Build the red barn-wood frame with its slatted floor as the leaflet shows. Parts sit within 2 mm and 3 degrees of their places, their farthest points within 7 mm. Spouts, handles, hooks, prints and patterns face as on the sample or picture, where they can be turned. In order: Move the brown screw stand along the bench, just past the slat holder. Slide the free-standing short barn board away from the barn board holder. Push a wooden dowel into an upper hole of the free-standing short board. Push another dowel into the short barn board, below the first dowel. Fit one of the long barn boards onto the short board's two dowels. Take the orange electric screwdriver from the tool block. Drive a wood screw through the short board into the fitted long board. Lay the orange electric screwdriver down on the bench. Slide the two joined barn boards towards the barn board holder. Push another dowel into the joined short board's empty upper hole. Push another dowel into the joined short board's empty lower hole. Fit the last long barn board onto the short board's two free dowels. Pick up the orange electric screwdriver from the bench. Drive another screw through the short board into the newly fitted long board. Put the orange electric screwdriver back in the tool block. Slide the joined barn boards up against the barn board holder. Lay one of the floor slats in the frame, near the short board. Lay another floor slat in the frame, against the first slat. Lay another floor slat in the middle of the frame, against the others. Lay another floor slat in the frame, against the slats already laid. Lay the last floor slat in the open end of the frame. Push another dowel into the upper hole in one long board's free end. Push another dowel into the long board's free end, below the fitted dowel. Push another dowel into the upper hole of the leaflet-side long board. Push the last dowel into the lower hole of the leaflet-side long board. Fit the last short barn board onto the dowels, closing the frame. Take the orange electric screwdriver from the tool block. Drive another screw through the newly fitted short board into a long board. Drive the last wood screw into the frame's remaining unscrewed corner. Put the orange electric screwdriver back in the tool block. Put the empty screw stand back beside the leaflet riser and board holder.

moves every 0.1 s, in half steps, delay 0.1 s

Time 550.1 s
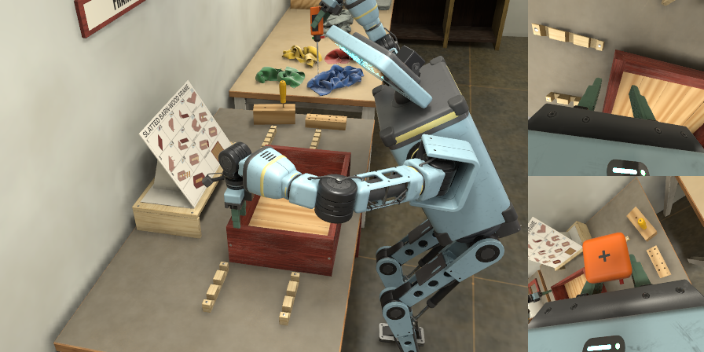C533 R546664771443582492544538581042e616686761 L476740559500600500524500597050e539689514

R472498464468518491500
R472498462468518491500
R472498462470516489500
R474498466469516487500
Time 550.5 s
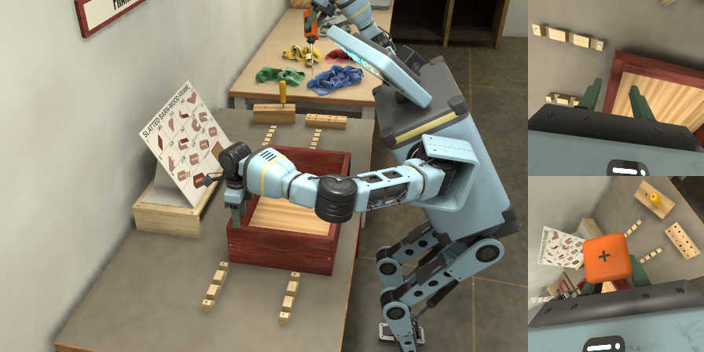C533 R539665763447582479557552563042e610683760 L476740559500600500524500597050e539689514

R474498466469516487500
R474498464469516487500
R472498464471518484500e478488491
R472498466473518482500e476486490
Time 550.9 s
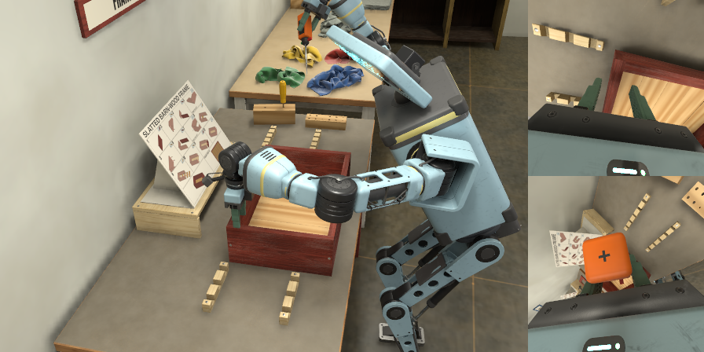C533 R533664755453582466570558542042e604681758 L476740559500600500524500597050e539689514

R474498466473516482500e476488490
R474498464473516482500
R474496464472516480500
R474498464472516480500
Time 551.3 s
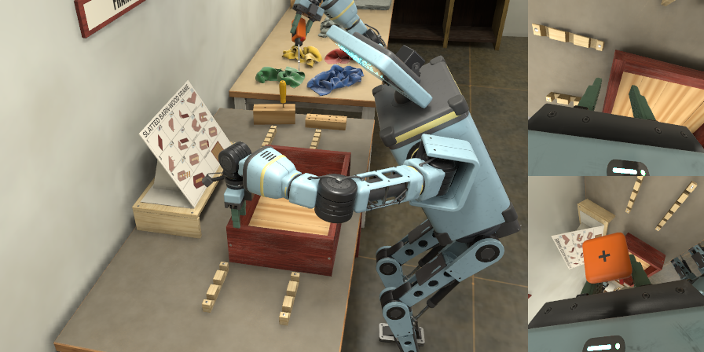C533 R527664747460580455582553521042e599679756 L476740559500600500524500597050e539689514

R474498466474516478500
R474496466474514478500
R474496464474514478500
R474498466476514476500
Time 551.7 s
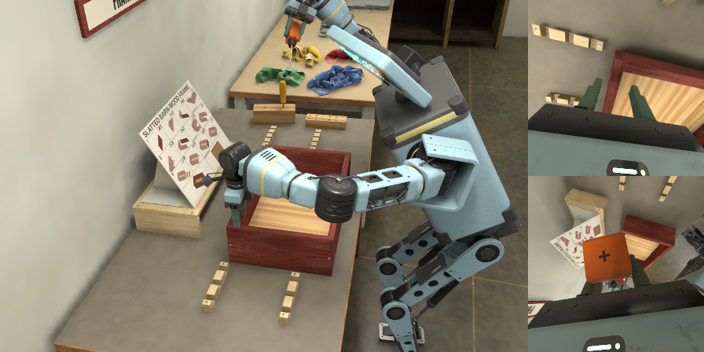C533 R521664739467575443591541501042e592677753 L476740559500600500524500597050e539689514

R474498466477514473500
R474498466478514475500
R476506467480512477500
R479516473482510479500
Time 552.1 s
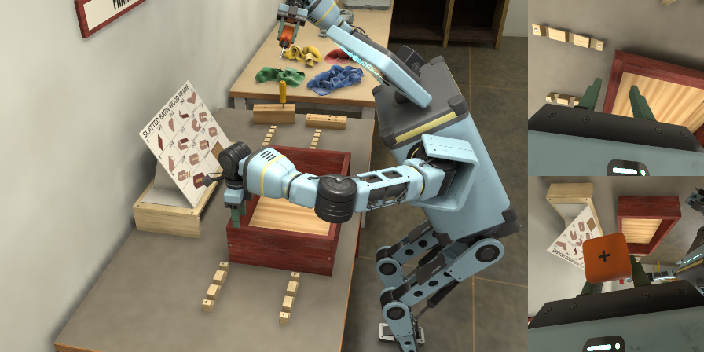C533 R515664732475570433597521485042e585676749 L476740559500600500524500597050e539689514

R482530479485508480500
R485544480487506484500
R489558484490506487500
R492568489492504489500e521534519
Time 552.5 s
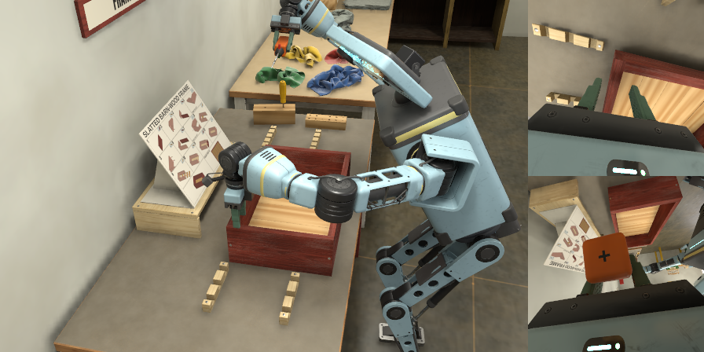C533 R511672727480566427598505479042e582680749 L476740559500600500524500597050e539689514

R497582494e524542522
R500594498498500498500e528550524
R500602500e534546525
R502604502e533542519
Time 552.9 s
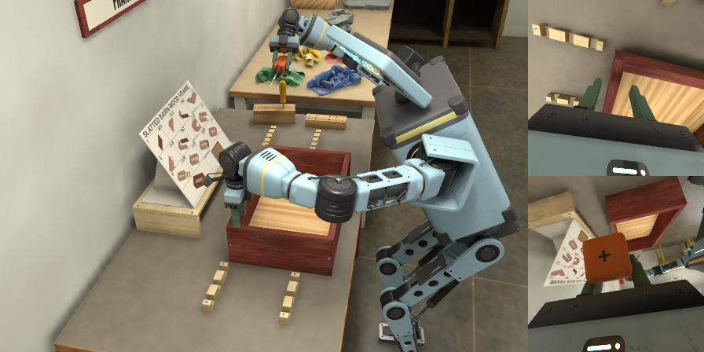C533 R510692725482564425597500477042e587690754 L476740559500600500524500597050e539689513

R502606500e527536516
R502608500
R502606500
R502604502
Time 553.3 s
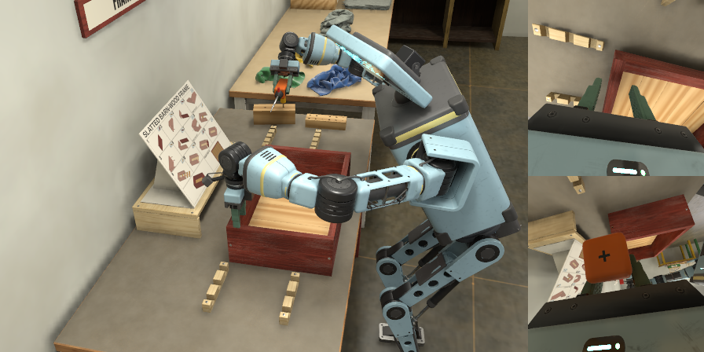C533 R510716725482564425597501477042e594699757 L476740559500600500524500597050e539689514

R500592502
R500578500
R502556500
R502532500
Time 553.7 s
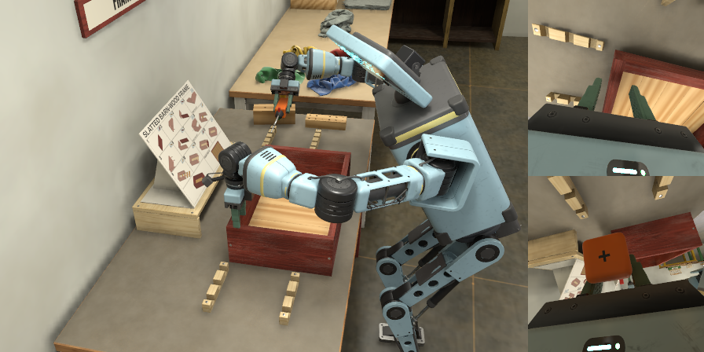C533 R510735725482564425597501477042e597705758 L476740559500600500524500597050e539689514

R500512502
R500502500
R500498500500500498500
hold
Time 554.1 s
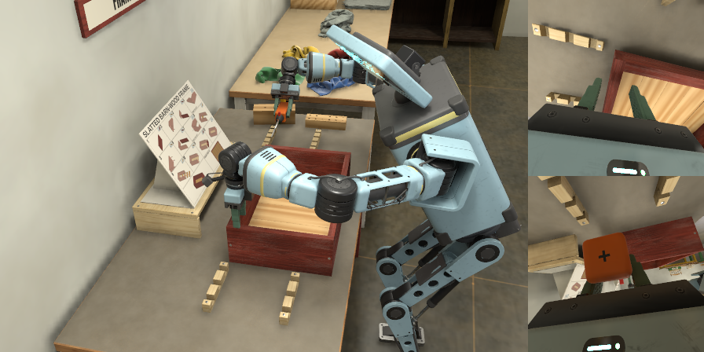C533 R510738725482564425597501477042e597706758 L476740559500600500524500597050e539689514

hold
R502502500 L502508500
R502508498 L504520497
R502520498 L506538497
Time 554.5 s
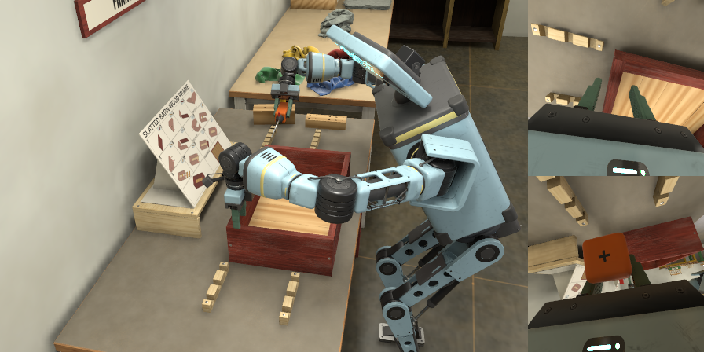C533 R510739725482564425597500477042e597706758 L476741559500600500524500597050e539689513

R502530498 L508554497
R502536498e506500501 L504568497
R504540497500502500500e504504501 L502574498498500500500e496526501
R502538500e504510501 L500570498e499522504
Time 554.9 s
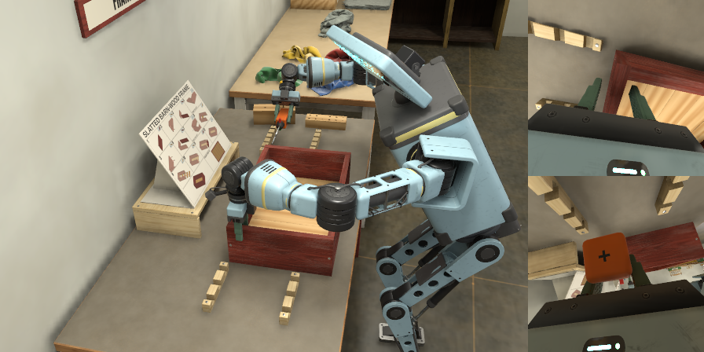C533 R511746725482564425597500477042e597707758 L477754558500600500524500597050e540695512

R502534500 L500558500
R502522498 L500540500
R502512498 L500522500
hold
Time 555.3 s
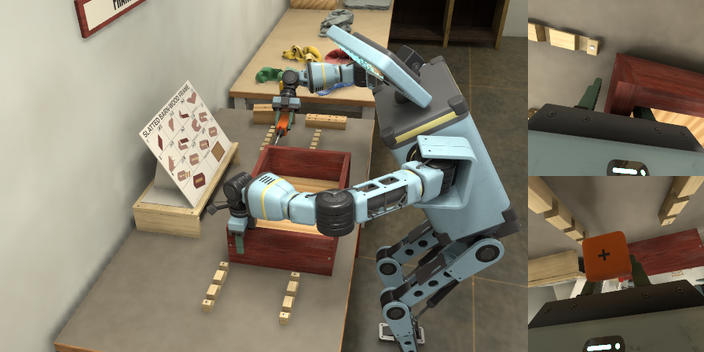C533 R511753724482564426597500476042e598709758 L477765558500600499524501597050e539699512

hold
L502500500500500500460
L502500500500500500460
L500500500500500500460
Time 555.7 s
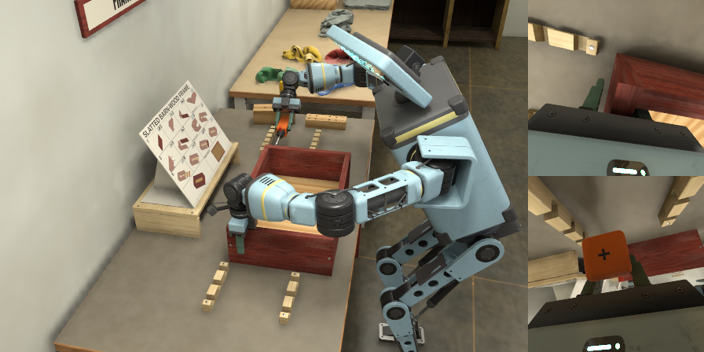C533 R511753724482564426597500476042e598710758 L477765558500600499524501597034e539700512

L500500500500500500473
hold
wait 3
R498502500
R498504500498500500500
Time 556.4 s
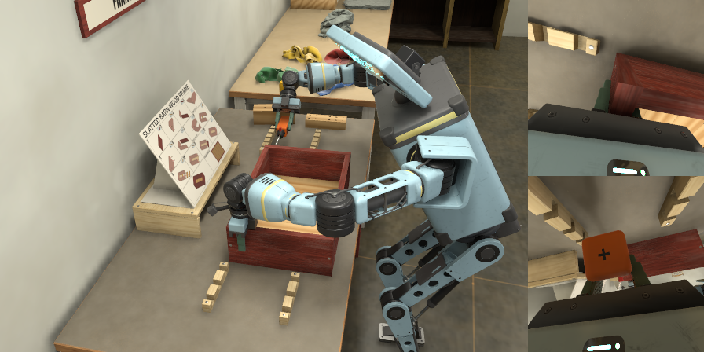C533 R511753724482564426597500476042e598710758 L477765558500600499524501597019e539700512

R496510501
R492514501498500502500
R490520500496500503500
R490522502496502501500
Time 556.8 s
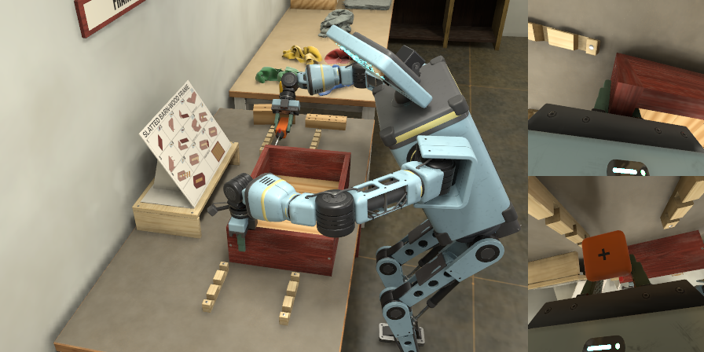C533 R510755725481563425597500476042e597711758 L477765558500600499524501597019e539700512

R492522501496500501500
R492518501
R494512501498500500500
R496504501
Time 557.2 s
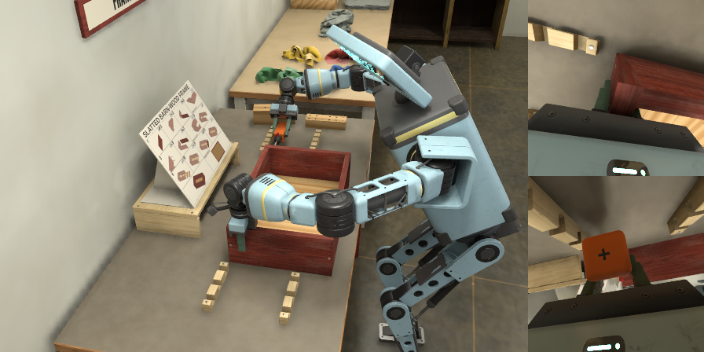C533 R508760725481561423597500476042e594713756 L477765558500600499524501597019e539700512

R498502498
R500500498
R499502496
R499502494
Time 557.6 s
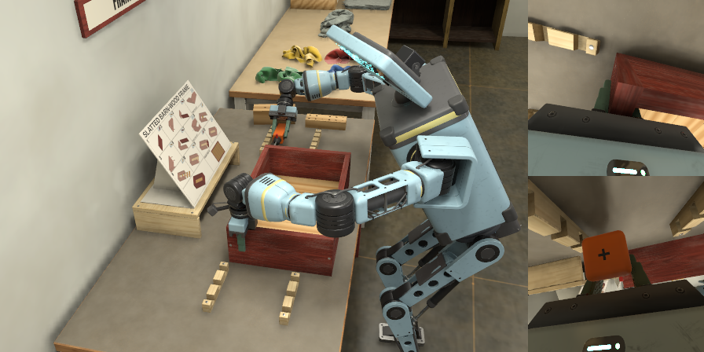C533 R507761725481561423597500475042e593714756 L477765558500600499524501597019e539700512

R499504492
R499504492
R499502494
R499500496
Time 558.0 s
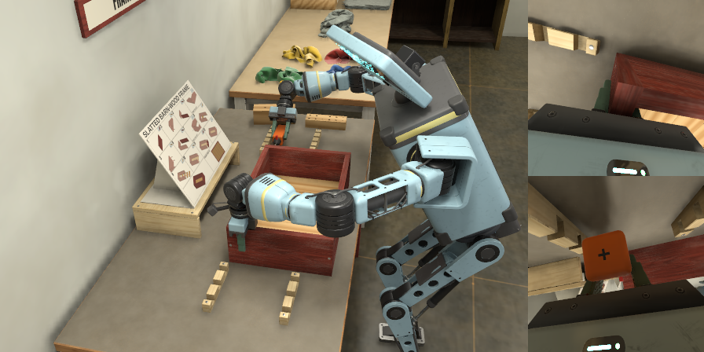C533 R507763723481561423597500475042e593715756 L477765558500600499524501597019e539700512

R499498496
R499498496
R499498496
R499498496
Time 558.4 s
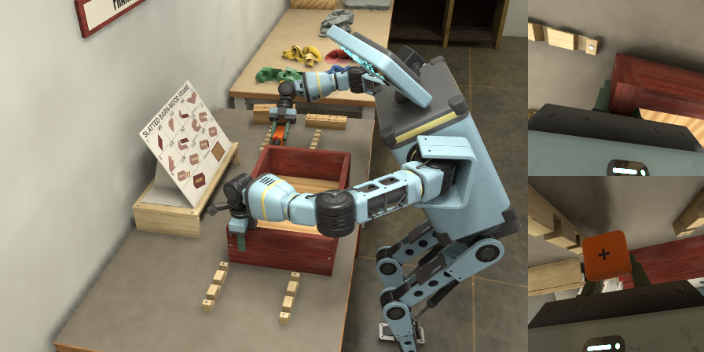C533 R507763722481561423597500475042e593715756 L477765558500600500524501597019e539700512

hold
hold
hold
R500498498
R499498496
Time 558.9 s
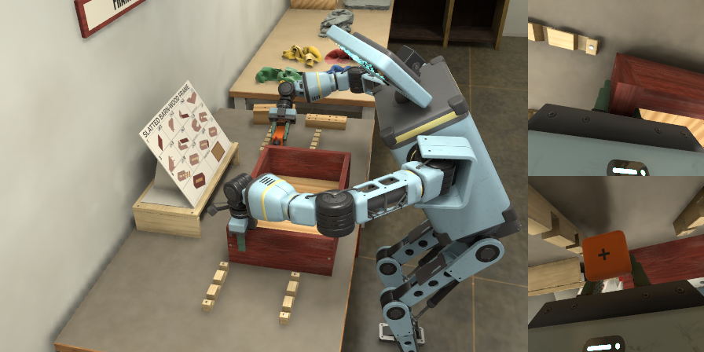C533 R507763722481561423597500475042e593715756 L477765558500600500524501597019e539700512

R499496492
R498496486
R495498485
R495498485 L500500502
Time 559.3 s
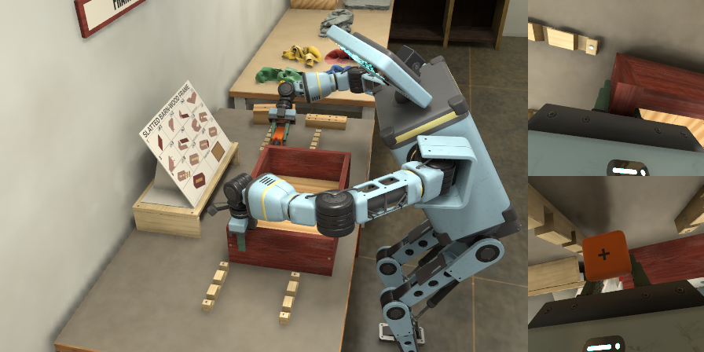C533 R506762719481561423597500475042e593715755 L477765558500600499524501597019e539700512

R498498486 L501500504
R498498486 L501500506
R495498481 L501500508
R494498477 L502500512
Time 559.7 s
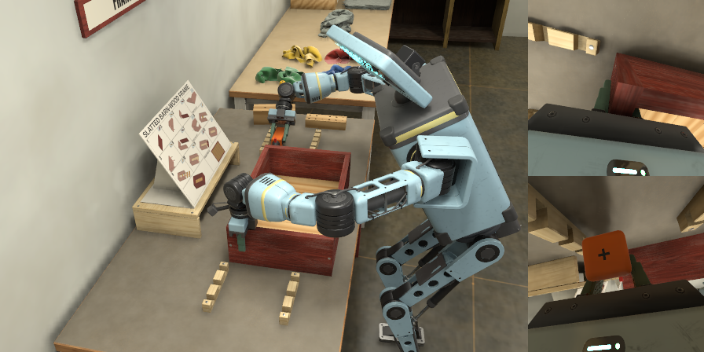C533 R506763718480562424597500475042e593715755 L477765558500600499524501597019e539700512

R494498475
R496498472 L502500514
hold
R493498471
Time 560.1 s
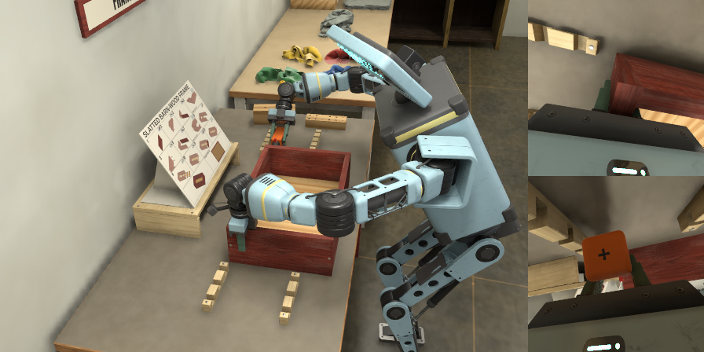C533 R506762718480562424597500475042e593715755 L477765558500600499524501597019e539700512

hold
hold
R493500471
hold
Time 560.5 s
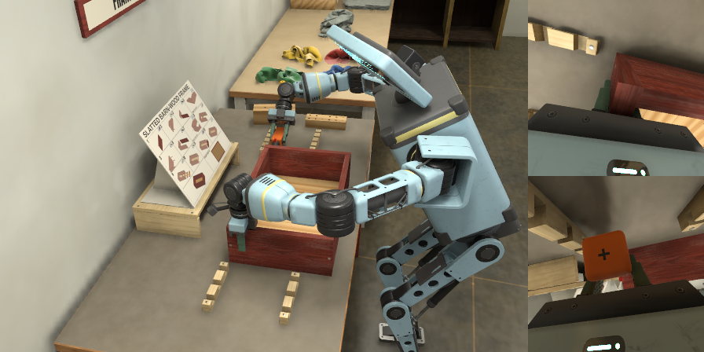C533 R506762717480562424597500475042e592715755 L477765558500600499524501597019e539700512

R493500471
R493500471
R493500471
R493500471
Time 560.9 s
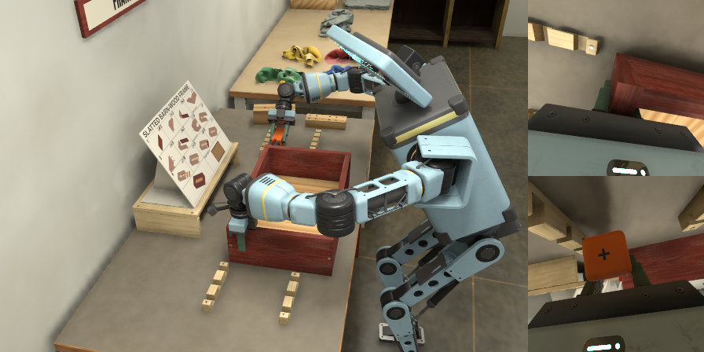C533 R505762717480562424597501475042e592715755 L477765558500600499524501597019e539700512

R493500471
R493500471
R493500471
R493500471
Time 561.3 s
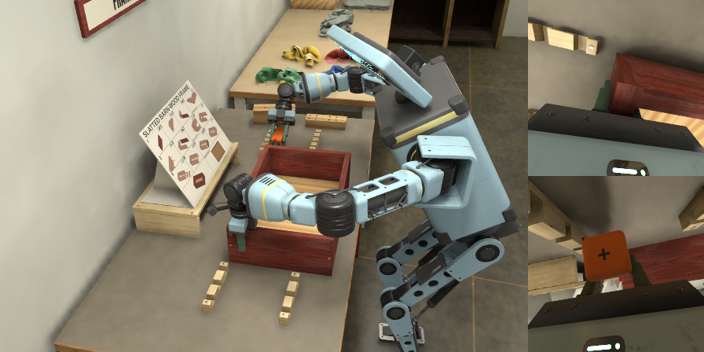C533 R505762717480562424597501475042e592715755 L477765558500600499524501597019e539700512

R493500471
R493500471
R493500471
R493500471
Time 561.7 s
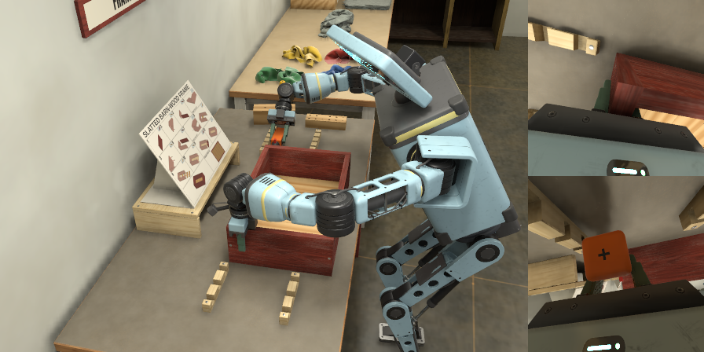C533 R505762716480562424597501475042e592715755 L477765558500600499524501597019e539700512

R493500471
R493500471
R493500471
R493500471
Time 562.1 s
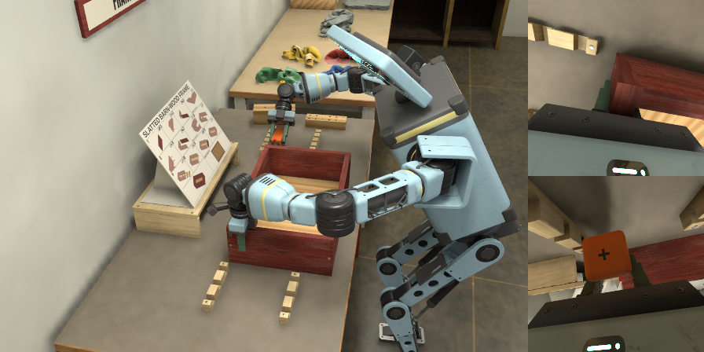C533 R505762716480562424597501475042e592715755 L477765558500600499524501597019e539700512

R493500471
R493500471
R493500471
R493500471
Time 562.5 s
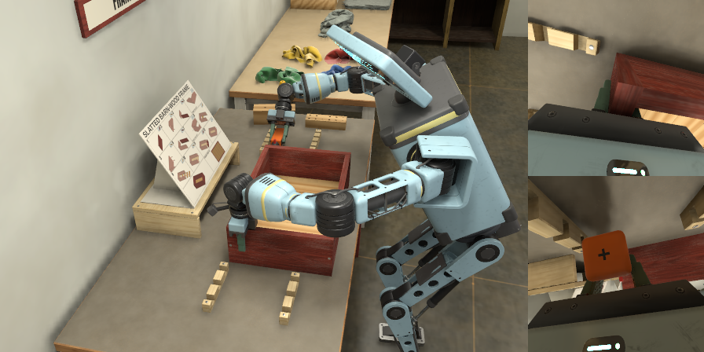C533 R505762716480562424597501476042e592715755 L477765558500600499524501597019e539700512

R493500471
R493500471
R493500471
R493500471
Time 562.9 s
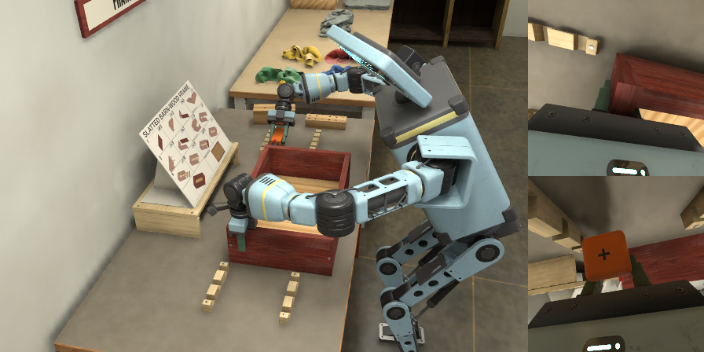C533 R505762715480562424597501476042e592715755 L477765558500600499524501597019e539700512

R493500471
R493500471
hold
hold
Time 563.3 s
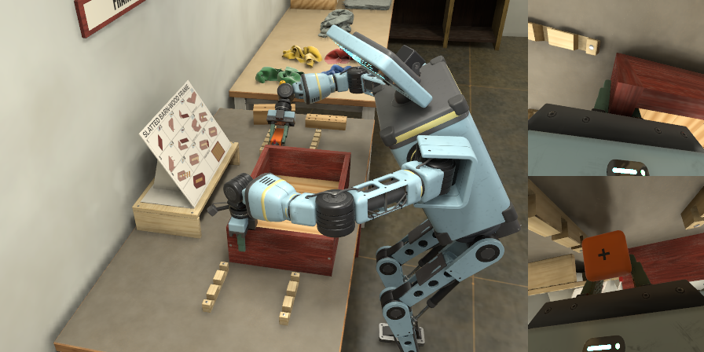C533 R505762715480562424597501476042e592715755 L477765558500600499524501597019e539700512

hold
hold
R493500471
R493500469
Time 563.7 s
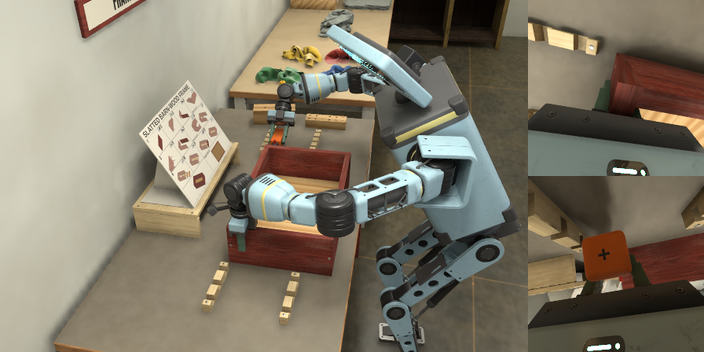C533 R505762715480562424597501476042e592715755 L477765558500600499524501597019e539700512

R493500467e489500496
R493500467e489498496
R493500467496500499500
hold
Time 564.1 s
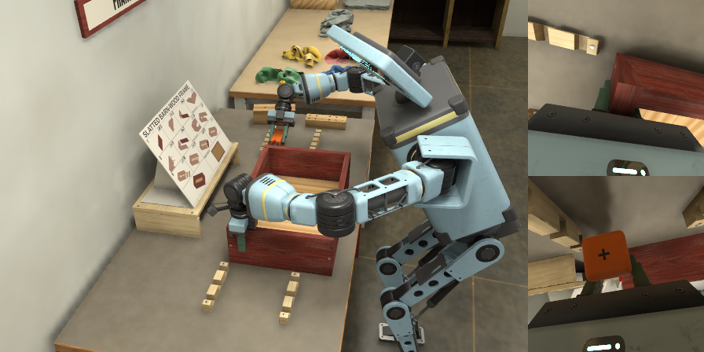C533 R505762714480562424597502475042e592714755 L477765558500600499524501597019e539700512

hold
hold
hold
hold
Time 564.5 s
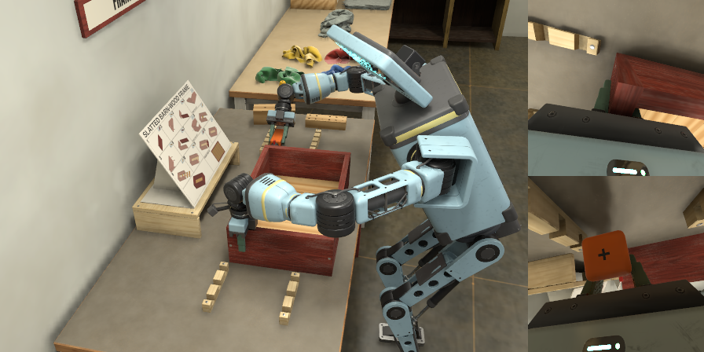C533 R504762714480562424597502475042e592714755 L477765558500600499524501597019e539700512

hold
hold
R495500470
hold
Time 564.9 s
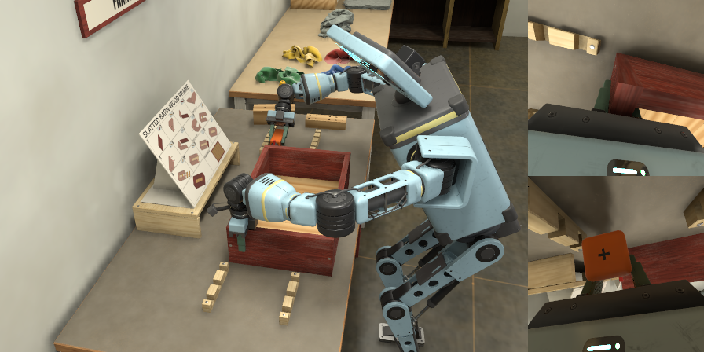C533 R504762714480562424597502475042e592714755 L477765558500600499524501597019e539700512

R493500471
R493500471
hold
hold
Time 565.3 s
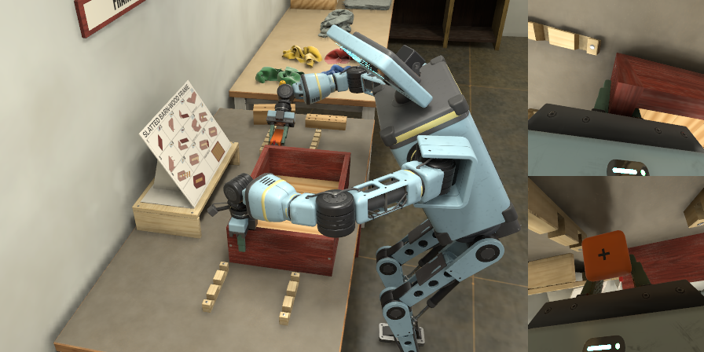C533 R504762713480562424597502475042e592714755 L477765558500600499524501597019e539700512

R495500470
hold
R493500471
R493500471
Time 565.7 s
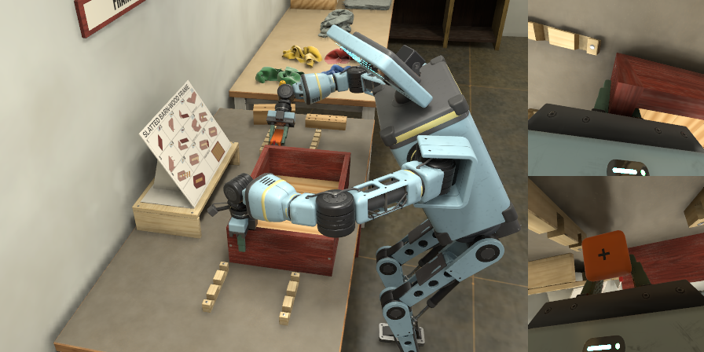C533 R504762713479562424597502475042e592714755 L477765558500600499524501597019e539700512

hold
hold
R495500470
hold
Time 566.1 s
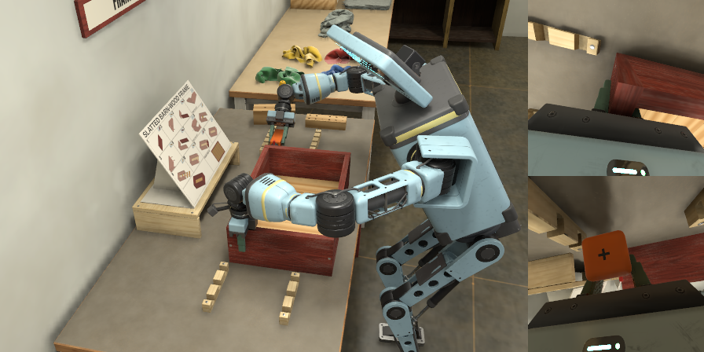C533 R504762713479562424597502475042e592714755 L477765558500600499524501597019e539700512

R493500471
R493500471
hold
hold
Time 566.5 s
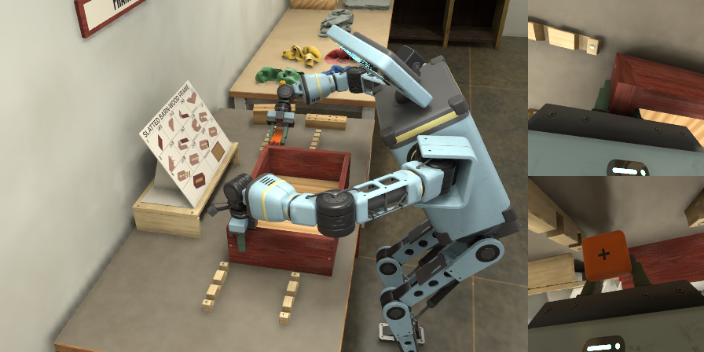C533 R504762713480562424597502475042e591714755 L477765558500600499524501597019e539700512

R495500470
hold
R493500471
R493500471
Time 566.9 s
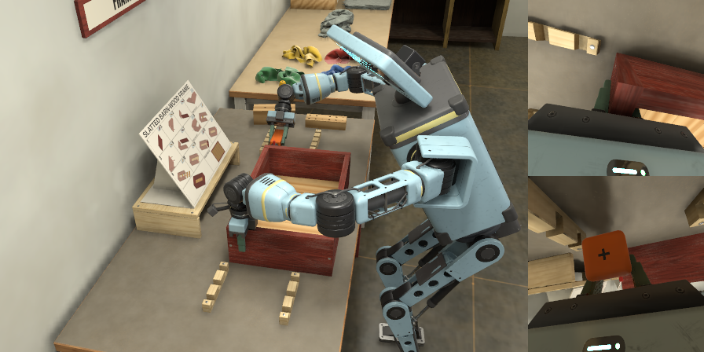C533 R504762713479562424597502475042e592714755 L477765558500600499524501597019e539700512

hold
R495500468
hold
hold
